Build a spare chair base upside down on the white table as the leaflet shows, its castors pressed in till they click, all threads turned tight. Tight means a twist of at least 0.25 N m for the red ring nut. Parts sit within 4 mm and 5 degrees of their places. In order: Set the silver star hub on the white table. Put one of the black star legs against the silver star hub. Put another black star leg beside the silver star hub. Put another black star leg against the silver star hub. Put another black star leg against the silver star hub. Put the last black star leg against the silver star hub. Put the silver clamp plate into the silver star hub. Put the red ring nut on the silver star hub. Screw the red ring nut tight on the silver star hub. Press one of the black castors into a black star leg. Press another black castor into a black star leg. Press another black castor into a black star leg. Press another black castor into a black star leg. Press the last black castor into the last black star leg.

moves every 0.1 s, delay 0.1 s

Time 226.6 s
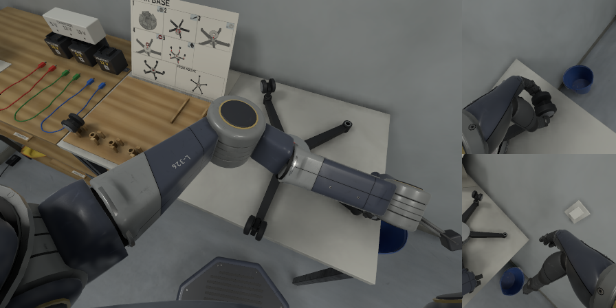C558 R624567326500600500515500599096t515488623i521606624m504606625r487607622l472604602e631567243 L594644303500600500431500428046t515485624i524424626m507424626r490457556l478459551e502576308 E509558

Lt500508500i500492500m500492500r500501502l500501501
Lt500511500i500489500m500489500r500503504l500501503
Lt500507500i500492500m500492500r500502506l501502506
Lm499496500r500501504
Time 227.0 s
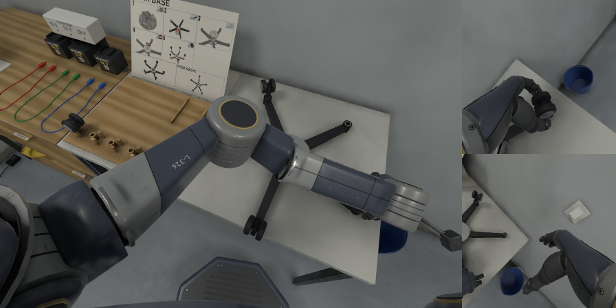C558 R624567326500600500515500599096t515488623i521606624m504606625r487607622l472604602e631567243 L594644302500600500431500428064t515493624i524415626m507415626r490459559l478460553e502576308 E509558

hold
L498493499t500499500r500500502l500500502
L499482499r500500502l500500502
L496472501r500500502
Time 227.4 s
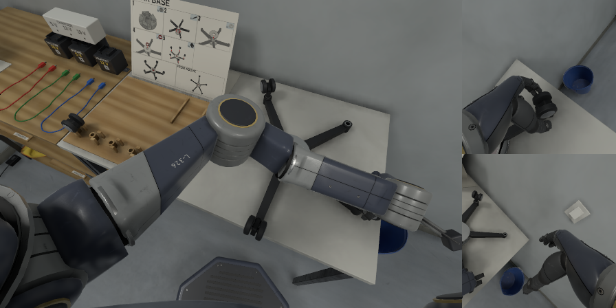C558 R624567326500600500515500599096t515488623i521606624m504606625r487607622l472604602e631567243 L594642303500600500431500428067t515494624i524413626m506413626r490460563l479461557e501576308 E509558

L489468503r500500502l500500502
L477472510r500500502e483484518
L462481517500499500500e468486526
L450488525
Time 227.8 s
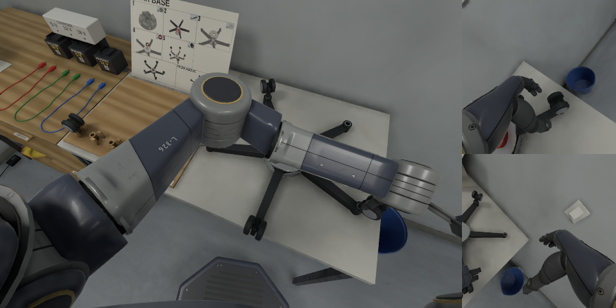C558 R624567326500600500515500599096t515488623i521606624m504606625r487607622l472604602e630567244 L587630306501600500431500427066t515494624i524413626m506413626r490460565l478461559e496570314 E509558

L445493531500499501500
L444496533500498501500e445496523
L444498534500497500500e442497518
L444499535500497500500e442498512
